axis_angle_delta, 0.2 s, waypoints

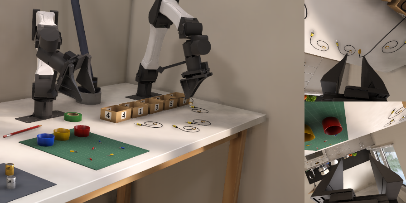R 280 -334 125, 86 25 -43, -20 96 18, 75. L 388 125 90, 29 9 -95, -22 98 3, 43. Camera 1324 -1508 471, -54 81 -22, 81 57 9

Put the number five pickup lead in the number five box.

left position: 2.0 -0.8 -0.2; rotation: -0.04 -0.24 0.97 8.2
